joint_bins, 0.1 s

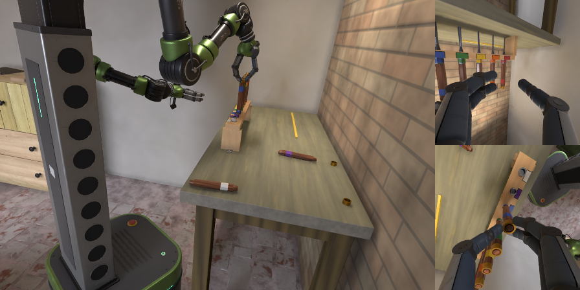R joints -9 7 119 -21 -96 -151, 509 -190 1018, -6 3 -100, -88 47 7, 14, tips 0 -16 144, 12 16 146, -12 15 146. L joints -43 -19 92 -92 -60 7, 482 43 900, 90 -38 -19, 40 92 4, 35, tips 0 27 146, 12 -26 146, -12 -25 147. Torso joints 698. Base. Camera -362 -863 1181, 68 61 -39, 69 -72 8

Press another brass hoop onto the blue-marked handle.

128 128 128 128 128 128 40 128 126 128 128 130 128 128 130 128 128 128 128 128 128 128 72 128 128 128 128 128 128 128 128 128 128 128 128 128
